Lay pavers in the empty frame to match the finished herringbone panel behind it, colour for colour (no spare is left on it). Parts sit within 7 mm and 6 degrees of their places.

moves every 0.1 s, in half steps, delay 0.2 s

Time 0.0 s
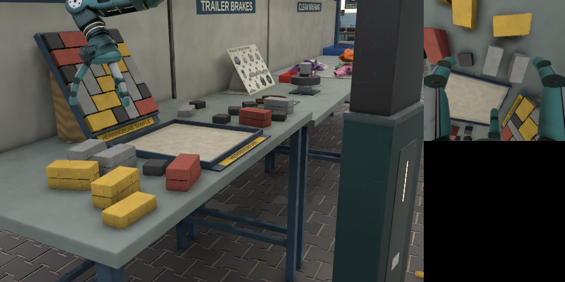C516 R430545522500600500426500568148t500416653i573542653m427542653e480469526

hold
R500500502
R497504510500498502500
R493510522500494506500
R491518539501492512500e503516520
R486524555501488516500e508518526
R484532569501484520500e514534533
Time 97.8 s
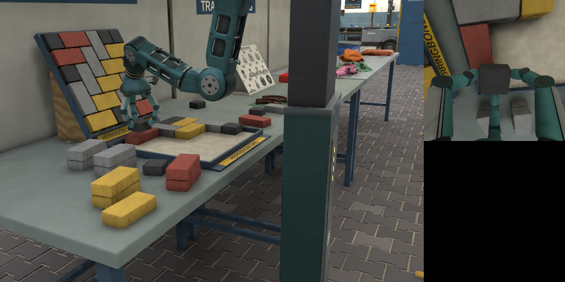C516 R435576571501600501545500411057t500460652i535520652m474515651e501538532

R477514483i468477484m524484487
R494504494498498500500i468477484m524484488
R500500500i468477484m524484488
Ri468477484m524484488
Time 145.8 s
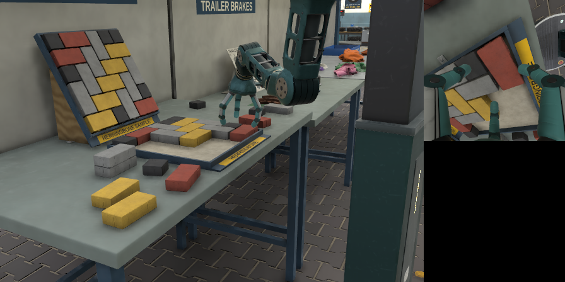C516 R519578588488599507507507400099t500443653i550529653m450529652e553539508

R411496430500468496500
R411496430500468496500
R413496432500470496500
R411494432500470496500
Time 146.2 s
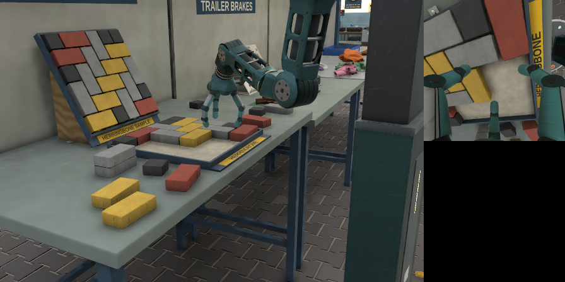C516 R501576574491599505528508404098t500443653i550529653m450529652e551539505

R411494432500470496500
R413496432498470496500
R411496432498468496500
R411496432498468496500
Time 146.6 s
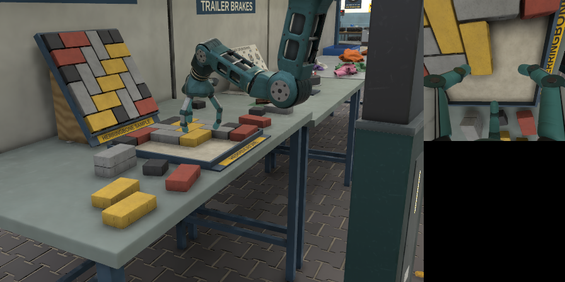C516 R483575560494600505548507412098t500443653i550529653m450529652e545538505

R413496432500470498500
R413496432498470498500
R411496430498468498500
R411494432498468496500
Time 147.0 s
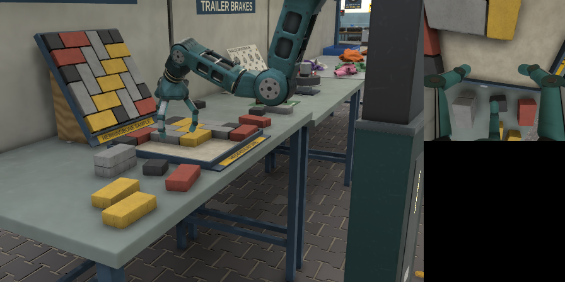C516 R465575546496600503566505425098t500443653i550529653m450529652e536536505

R413496432498470496500
R413498432498470498500
R415504433498470498500
R432512448498476498500
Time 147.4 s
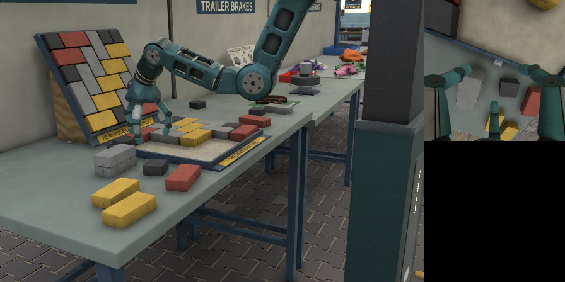C516 R447574531499600501581501441098t500443653i550529653m450529652e523532504

R456520465498486500500
R479516483498494500500
R494508494
hold
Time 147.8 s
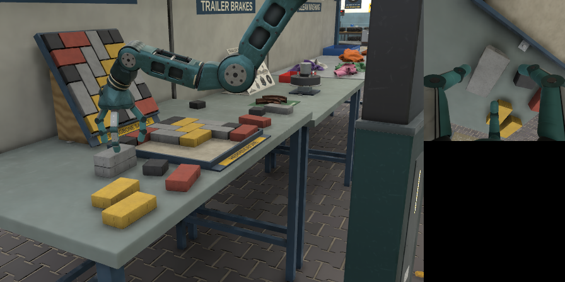C516 R435577521500600500589500454098t500443653i550529653m450529652e515527502

R502500500500500502500
hold
hold
R500522500t500501500i498499500m503499500
